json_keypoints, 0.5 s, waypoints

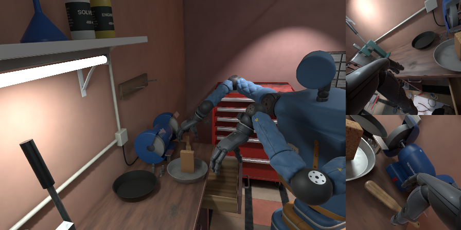R 476 -496 219, -7 -18 -98, 94 -34 0, 80, tips 17 -2 124, 28 95 125, 6 95 124, -13 40 66. L 496 -47 316, 0 0 -100, -100 0 0, 96, tips 17 13 122, 29 -106 123, 6 -107 125, -18 -107 121. Camera 903 599 790, -28 -90 -34, -95 32 -5
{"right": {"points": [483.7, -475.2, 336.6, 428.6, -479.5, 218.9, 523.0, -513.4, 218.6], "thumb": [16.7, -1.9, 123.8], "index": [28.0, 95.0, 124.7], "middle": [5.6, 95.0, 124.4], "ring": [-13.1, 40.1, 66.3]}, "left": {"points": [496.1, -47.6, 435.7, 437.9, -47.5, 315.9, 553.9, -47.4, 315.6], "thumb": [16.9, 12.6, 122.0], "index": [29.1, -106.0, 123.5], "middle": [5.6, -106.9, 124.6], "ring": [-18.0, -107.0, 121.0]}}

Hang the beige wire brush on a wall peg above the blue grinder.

{"right": {"points": [481.2, -481.4, 286.1, 439.6, -490.5, 168.3, 507.3, -514.8, 168.3], "thumb": [16.8, 11.8, 123.9], "index": [26.9, 80.3, 124.7], "middle": [5.6, 79.8, 124.5], "ring": [-13.2, 40.2, 65.6]}, "left": {"points": [495.9, -47.5, 435.8, 437.8, -47.5, 315.9, 553.8, -47.3, 315.8]}}
